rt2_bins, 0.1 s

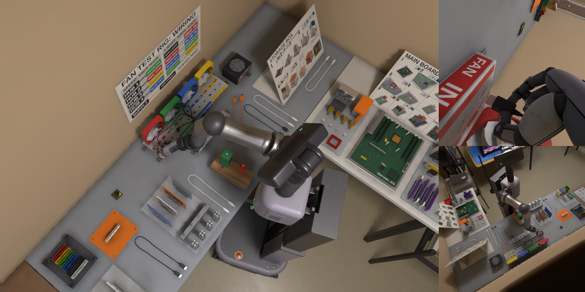R 596 -148 862, 79 -30 -53, 38 92 5, 5, tips 14 26 91, 15 50 93, 5 38 51, -9 36 46. Base. Camera 221 376 2443, 7 -36 -93, -95 -30 5

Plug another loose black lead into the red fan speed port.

0 128 129 127 128 127 130 255 128 128 128 128 128 128 128 128 128 128 128 128 128 128 128
